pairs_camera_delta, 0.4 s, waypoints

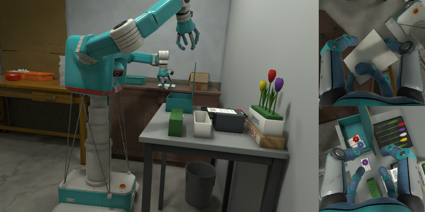R 139 -284 954, 27 68 68, 37 58 -73, 44, tips 0 -29 123, 29 0 123, 0 28 123, -29 0 123. L 27 -133 1433, 0 96 27, -7 27 -96, 68, tips 0 36 125, 40 0 123, 0 -45 125, 18 0 79. Base. Camera 1043, 6 -98 -21

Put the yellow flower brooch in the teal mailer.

R: position x=+12 y=+64 z=-7 rotation rx=-4.7 ry=-8.5 rz=-0.9 grip=+1 thumb thumb_x=+0 thumb_y=+0 thumb_z=+0 index index_x=+0 index_y=+0 index_z=+1 middle middle_x=+0 middle_y=+0 middle_z=+0 ring ring_x=+0 ring_y=+0 ring_z=+0 | L: position x=+53 y=-10 z=-96 rotation rx=-6.3 ry=+26.7 rz=+4.6 grip=-15 thumb thumb_x=+0 thumb_y=-6 thumb_z=-1 index index_x=+0 index_y=+0 index_z=+0 middle middle_x=+0 middle_y=+9 middle_z=+0 ring ring_x=-1 ring_y=+0 ring_z=+0 | base forward=+0 left=+0 turn_left=+0.0
